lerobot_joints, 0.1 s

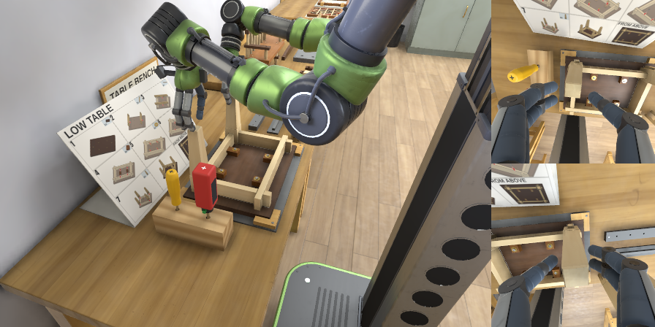R joints 12 9 87 37 -103 84, 505 -253 963, -2 -4 -100, 0 -100 4, 46, tips 0 -32 146, 12 31 147, -12 31 147. L joints -19 11 93 34 -91 114, 505 14 1017, -1 6 -100, -1 -100 -6, 45, tips 0 32 145, 12 -31 147, -12 -31 147. Torso joints 816. Base. Camera 158 624 1413, 26 -75 -61, -95 -33 0
{"right_j1.pos": 12.2, "right_j2.pos": 8.6, "right_j3.pos": 87.2, "right_j4.pos": 37.3, "right_j5.pos": -103.2, "right_j6.pos": 84.4, "right_grip.pos": 36, "right_thumb_x.pos": 0.0, "right_thumb_y.pos": -31.9, "right_thumb_z.pos": 145.7, "right_index_x.pos": 11.5, "right_index_y.pos": 30.6, "right_index_z.pos": 146.5, "right_middle_x.pos": -11.5, "right_middle_y.pos": 31.1, "right_middle_z.pos": 146.8, "left_j1.pos": -19.4, "left_j2.pos": 11.1, "left_j3.pos": 93.3, "left_j4.pos": 34.3, "left_j5.pos": -91.1, "left_j6.pos": 114.0, "left_grip.pos": 36, "left_thumb_x.pos": 0.0, "left_thumb_y.pos": 31.7, "left_thumb_z.pos": 145.2, "left_index_x.pos": 11.5, "left_index_y.pos": -30.8, "left_index_z.pos": 146.5, "left_middle_x.pos": -11.5, "left_middle_y.pos": -30.6, "left_middle_z.pos": 146.6, "t1.pos": 815.7, "forward.pos": 0.0, "left.pos": 0.0, "turn_left.pos": 0.0}

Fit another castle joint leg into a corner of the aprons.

{"right_j1.pos": 12.2, "right_j2.pos": 8.7, "right_j3.pos": 91.4, "right_j4.pos": 38.0, "right_j5.pos": -106.5, "right_j6.pos": 87.0, "right_grip.pos": 37, "right_thumb_x.pos": 0.0, "right_thumb_y.pos": -32.0, "right_thumb_z.pos": 145.6, "right_index_x.pos": 11.5, "right_index_y.pos": 30.4, "right_index_z.pos": 146.5, "right_middle_x.pos": -11.5, "right_middle_y.pos": 31.7, "right_middle_z.pos": 146.7, "left_j1.pos": -19.4, "left_j2.pos": 11.1, "left_j3.pos": 93.3, "left_j4.pos": 34.3, "left_j5.pos": -91.1, "left_j6.pos": 114.0, "left_grip.pos": 36, "left_thumb_x.pos": 0.0, "left_thumb_y.pos": 31.1, "left_thumb_z.pos": 145.1, "left_index_x.pos": 11.5, "left_index_y.pos": -30.9, "left_index_z.pos": 146.4, "left_middle_x.pos": -11.5, "left_middle_y.pos": -30.8, "left_middle_z.pos": 146.5, "t1.pos": 815.8, "forward.pos": 0.2, "left.pos": 0.0, "turn_left.pos": 0.0}
